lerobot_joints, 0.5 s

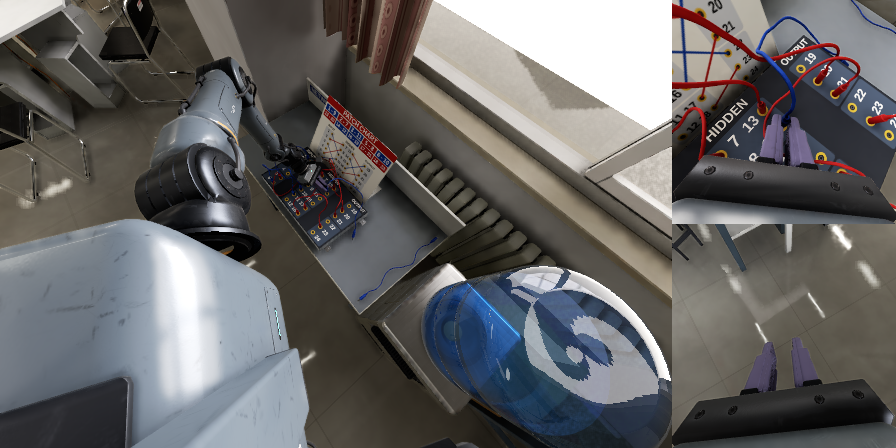R joints -2 3 -116 73 -35 -48 145, -278 33 820, -51 5 -86, -2 100 7, 24. L joints 19 79 -101 74 27 27 -116, 263 552 890, 51 -40 -76, -61 -79 0, 10. Torso joints 638. Base. Head 74 69. Camera 175 54 1745, 10 35 -93, 96 -27 0
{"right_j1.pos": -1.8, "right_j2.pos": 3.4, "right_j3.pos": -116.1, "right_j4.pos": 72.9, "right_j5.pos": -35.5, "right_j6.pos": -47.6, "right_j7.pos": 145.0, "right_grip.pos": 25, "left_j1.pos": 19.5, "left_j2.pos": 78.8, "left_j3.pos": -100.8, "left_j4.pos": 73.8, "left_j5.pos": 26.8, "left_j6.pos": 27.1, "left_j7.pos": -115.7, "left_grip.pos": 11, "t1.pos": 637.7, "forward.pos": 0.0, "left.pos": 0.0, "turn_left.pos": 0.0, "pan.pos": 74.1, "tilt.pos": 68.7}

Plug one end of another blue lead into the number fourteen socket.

{"right_j1.pos": -1.8, "right_j2.pos": 3.4, "right_j3.pos": -116.1, "right_j4.pos": 72.9, "right_j5.pos": -35.5, "right_j6.pos": -47.7, "right_j7.pos": 145.0, "right_grip.pos": 25, "left_j1.pos": 18.6, "left_j2.pos": 76.8, "left_j3.pos": -100.6, "left_j4.pos": 70.9, "left_j5.pos": 27.8, "left_j6.pos": 27.7, "left_j7.pos": -114.9, "left_grip.pos": 0, "t1.pos": 637.7, "forward.pos": 0.1, "left.pos": 0.3, "turn_left.pos": 0.0, "pan.pos": 74.1, "tilt.pos": 68.7}
